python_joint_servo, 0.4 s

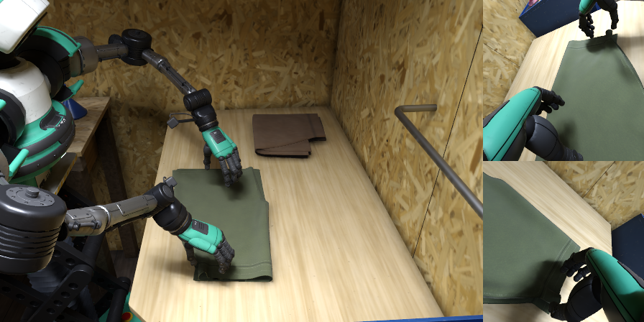R joints 99 53 -127 121 -146 56 -87, 438 -166 51, -4 -1 -100, 100 0 -4, 52, tips 15 14 124, 21 80 126, 4 82 125, -13 80 121, -27 82 109. L joints 84 57 -99 110 75 -44 8, 462 125 99, -4 6 -100, -64 76 7, 85, tips 15 3 125, 21 -97 126, 4 -97 126, -12 -97 122, -28 -98 106. Torso joints 313. Base. Camera 505 -848 773, 2 84 -54, 100 -4 -2
right.servo_j([1.724, 0.920, -2.208, 2.116, -2.544, 0.985, -1.517])
right.gripper.move(0.052)
right.move_thumb(0.015, 0.014, 0.124)
right.move_index(0.021, 0.080, 0.126)
right.move_middle(0.004, 0.082, 0.125)
right.move_ring(-0.013, 0.080, 0.121)
right.move_little(-0.027, 0.082, 0.109)
left.servo_j([1.471, 0.986, -1.719, 1.925, 1.303, -0.769, 0.138])
left.gripper.move(0.085)
left.move_thumb(0.015, 0.003, 0.125)
left.move_index(0.021, -0.097, 0.126)
left.move_middle(0.004, -0.097, 0.126)
left.move_ring(-0.012, -0.097, 0.122)
left.move_little(-0.028, -0.098, 0.106)
torso.move(0.313)
base.move(0.000, 0.000, 0.000)

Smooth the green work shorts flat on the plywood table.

right.servo_j([1.708, 0.946, -2.189, 2.097, -2.546, 0.931, -1.596])
right.gripper.move(0.038)
right.move_thumb(0.015, 0.021, 0.124)
right.move_index(0.021, 0.072, 0.126)
right.move_middle(0.004, 0.074, 0.125)
right.move_ring(-0.013, 0.073, 0.122)
right.move_little(-0.027, 0.075, 0.109)
left.servo_j([1.472, 0.987, -1.719, 1.926, 1.303, -0.770, 0.138])
left.gripper.move(0.086)
left.move_thumb(0.015, 0.004, 0.125)
left.move_middle(0.004, -0.098, 0.126)
left.move_little(-0.027, -0.098, 0.106)
